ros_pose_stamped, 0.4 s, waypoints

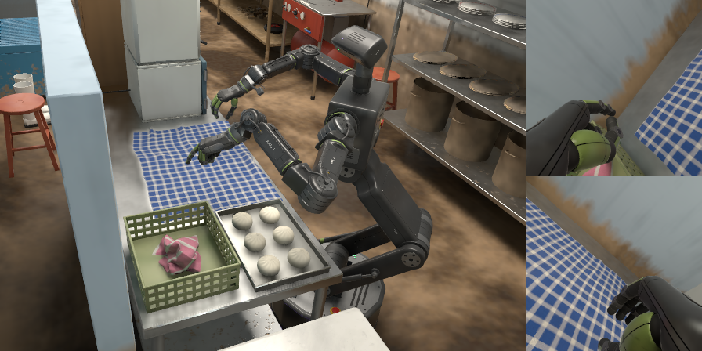R 561 1 937, 22 12 -97, 70 67 24, 32, tips 15 24 124, 21 70 125, 4 70 125, -13 70 122, -28 72 109. L 386 471 1001, 15 12 -98, -91 -38 -18, 0, tips 32 -76 98, 28 -110 122, 6 -39 65, -10 -38 59, -22 -37 54. Camera -194 1588 1804, 28 -79 -55, -93 -37 7
right_pose: {position: {x: 0.5608, y: 0.0005, z: 0.9366}, orientation: {x: 0.395, y: 0.910, z: 0.098, w: 0.077}}
right_gripper: {position: 0.0315}
right_thumb: {thumb_x: 0.0146, thumb_y: 0.0237, thumb_z: 0.1242}
right_index: {index_x: 0.0210, index_y: 0.0701, index_z: 0.1251}
right_middle: {middle_x: 0.0041, middle_y: 0.0703, middle_z: 0.1251}
right_ring: {ring_x: -0.0128, ring_y: 0.0704, ring_z: 0.1219}
right_little: {little_x: -0.0280, little_y: 0.0724, little_z: 0.1093}
left_pose: {position: {x: 0.3863, y: 0.4715, z: 1.0011}, orientation: {x: -0.830, y: 0.549, z: -0.027, w: 0.091}}
left_gripper: {position: 0.0000}
left_thumb: {thumb_x: 0.0324, thumb_y: -0.0756, thumb_z: 0.0977}
left_index: {index_x: 0.0280, index_y: -0.1098, index_z: 0.1217}
left_middle: {middle_x: 0.0056, middle_y: -0.0392, middle_z: 0.0655}
left_ring: {ring_x: -0.0098, ring_y: -0.0378, ring_z: 0.0590}
left_little: {little_x: -0.0222, little_y: -0.0371, little_z: 0.0541}

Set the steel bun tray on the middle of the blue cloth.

right_pose: {position: {x: 0.5609, y: 0.0003, z: 0.9365}, orientation: {x: 0.395, y: 0.910, z: 0.098, w: 0.077}}
right_gripper: {position: 0.0313}
right_thumb: {thumb_x: 0.0147, thumb_y: 0.0236, thumb_z: 0.1242}
right_index: {index_x: 0.0210, index_y: 0.0709, index_z: 0.1257}
right_middle: {middle_x: 0.0042, middle_y: 0.0703, middle_z: 0.1250}
right_ring: {ring_x: -0.0128, ring_y: 0.0705, ring_z: 0.1219}
right_little: {little_x: -0.0280, little_y: 0.0725, little_z: 0.1093}
left_pose: {position: {x: 0.3862, y: 0.4714, z: 1.0009}, orientation: {x: -0.831, y: 0.549, z: -0.027, w: 0.091}}
left_gripper: {position: 0.0960}
left_thumb: {thumb_x: 0.0159, thumb_y: 0.0099, thumb_z: 0.1240}
left_index: {index_x: 0.0218, index_y: -0.1063, index_z: 0.1238}
left_middle: {middle_x: 0.0044, middle_y: -0.1038, middle_z: 0.1252}
left_ring: {ring_x: -0.0126, ring_y: -0.0986, ring_z: 0.1230}
left_little: {little_x: -0.0290, little_y: -0.0963, little_z: 0.1057}
